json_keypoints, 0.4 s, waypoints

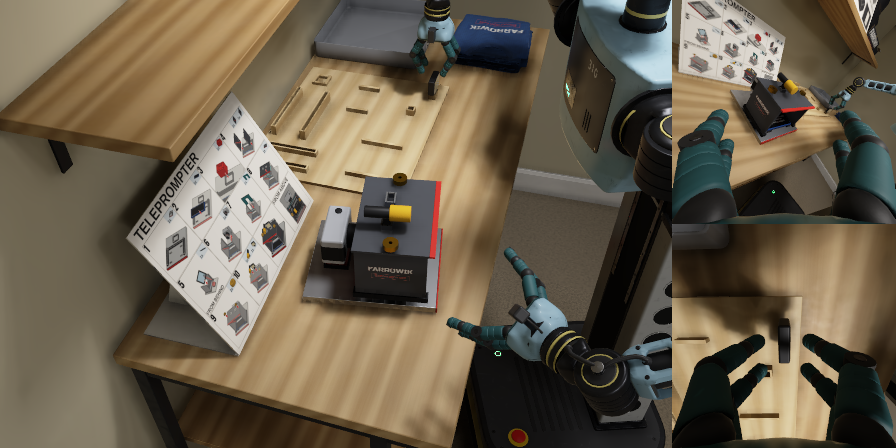R 277 -538 98, 0 0 -100, -93 37 0, 38, tips 18 -27 131, 19 27 131, -19 27 131, -19 -27 131. L 313 291 214, 48 -85 -20, -68 -51 53, 112, tips 19 66 131, 19 -66 131, -19 -66 131, -19 66 131. Base. Camera 521 958 1024, 1 -72 -69, -100 3 -5
{"right": {"points": [276.6, -538.1, 217.7, 303.6, -548.3, 97.7, 249.6, -526.8, 97.8], "thumb": [18.3, -27.2, 131.2], "index": [18.6, 27.0, 131.0], "middle": [-18.6, 26.7, 131.1], "ring": [-18.6, -27.1, 130.9]}, "left": {"points": [255.5, 393.5, 238.2, 268.6, 257.7, 249.2, 358.1, 324.5, 179.5], "thumb": [18.6, 66.1, 130.8], "index": [18.6, -66.1, 131.0], "middle": [-18.6, -66.4, 131.1], "ring": [-18.6, 65.6, 131.0]}, "base": [0.0, 0.0, 0.000]}

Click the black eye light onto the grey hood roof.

{"right": {"points": [276.2, -537.3, 187.2, 293.5, -543.5, 67.1, 258.9, -529.8, 67.2], "thumb": [18.3, -21.5, 130.1], "index": [18.6, 19.3, 129.8], "middle": [-18.6, 19.1, 130.0], "ring": [-18.6, -19.5, 129.8]}, "left": {"points": [255.6, 393.4, 238.1, 268.7, 257.6, 249.3, 358.2, 324.4, 179.4], "index": [18.6, -66.3, 130.9], "ring": [-18.6, 65.0, 131.1]}}
